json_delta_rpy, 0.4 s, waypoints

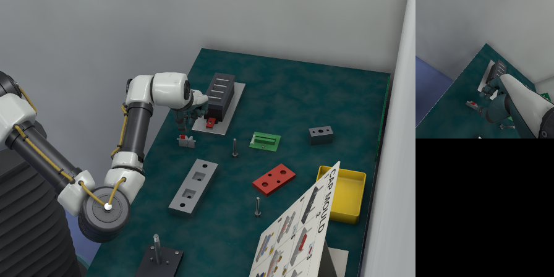R 450 -311 72, 0 0 -100, 87 48 0, 18, tips 15 30 124, 23 63 126, 6 63 125, -10 40 67, -22 39 60. Base. Camera -381 -1310 1200, 50 55 -67, 71 -70 -4

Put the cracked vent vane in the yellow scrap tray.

{"arm": {"position": {"x": -0.9, "y": 1.2, "z": -34.0}, "rotation": {"roll": 0.1, "pitch": 0.0, "yaw": 2.5}, "thumb": {"thumb_x": 0.1, "thumb_y": -0.3, "thumb_z": -0.1}, "index": {"index_x": 0.0, "index_y": 0.2, "index_z": 0.0}, "middle": {"middle_x": 0.0, "middle_y": 0.2, "middle_z": 0.1}, "ring": {"ring_x": 0.0, "ring_y": 0.0, "ring_z": 0.1}, "little": {"little_x": 0.2, "little_y": 0.0, "little_z": 0.1}}}
